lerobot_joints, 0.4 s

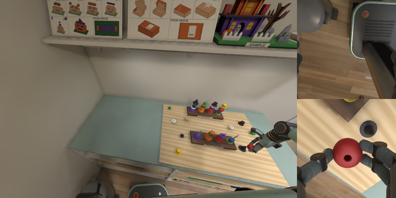R joints -27 79 72 89 -61 36, 319 -680 947, 0 0 -100, 55 -84 0, 35, tips 0 -26 145, 12 25 146, -12 26 147. L joints -52 4 121 2 -70 92, 124 249 806, 0 0 -100, -1 -100 0, 126, tips 0 75 145, 12 -74 147, -12 -74 147. Torso joints 850. Base. Camera 131 -6 1614, 70 -4 -71, -5 -100 0
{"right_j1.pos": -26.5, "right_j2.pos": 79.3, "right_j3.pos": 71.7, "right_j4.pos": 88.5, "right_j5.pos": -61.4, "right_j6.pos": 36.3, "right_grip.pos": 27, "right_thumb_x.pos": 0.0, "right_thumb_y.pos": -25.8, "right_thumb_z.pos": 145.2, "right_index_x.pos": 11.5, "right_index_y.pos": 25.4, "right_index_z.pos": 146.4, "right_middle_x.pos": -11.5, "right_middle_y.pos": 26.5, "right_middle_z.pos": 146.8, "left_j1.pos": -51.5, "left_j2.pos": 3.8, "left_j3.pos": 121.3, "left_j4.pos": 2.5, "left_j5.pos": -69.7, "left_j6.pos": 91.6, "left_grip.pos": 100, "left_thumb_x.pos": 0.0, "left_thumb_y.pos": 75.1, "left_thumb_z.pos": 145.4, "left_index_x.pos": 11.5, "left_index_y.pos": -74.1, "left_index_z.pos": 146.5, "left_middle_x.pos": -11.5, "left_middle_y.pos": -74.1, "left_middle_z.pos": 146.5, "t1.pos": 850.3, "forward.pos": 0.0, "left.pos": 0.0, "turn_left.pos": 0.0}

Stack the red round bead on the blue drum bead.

{"right_j1.pos": -1.8, "right_j2.pos": 67.6, "right_j3.pos": 73.3, "right_j4.pos": 68.9, "right_j5.pos": -82.0, "right_j6.pos": 28.1, "right_grip.pos": 16, "right_thumb_x.pos": 0.0, "right_thumb_y.pos": -12.8, "right_thumb_z.pos": 141.2, "right_index_x.pos": 11.5, "right_index_y.pos": 16.3, "right_index_z.pos": 143.4, "right_middle_x.pos": -11.5, "right_middle_y.pos": 14.4, "right_middle_z.pos": 143.8, "left_j1.pos": -51.5, "left_j2.pos": 3.8, "left_j3.pos": 121.4, "left_j4.pos": 2.5, "left_j5.pos": -69.8, "left_j6.pos": 91.6, "left_grip.pos": 100, "left_thumb_x.pos": 0.0, "left_thumb_y.pos": 75.2, "left_thumb_z.pos": 145.4, "left_index_x.pos": 11.5, "left_index_y.pos": -74.1, "left_index_z.pos": 146.5, "left_middle_x.pos": -11.5, "left_middle_y.pos": -74.1, "left_middle_z.pos": 146.5, "t1.pos": 850.3, "forward.pos": -0.1, "left.pos": 0.0, "turn_left.pos": 0.0}
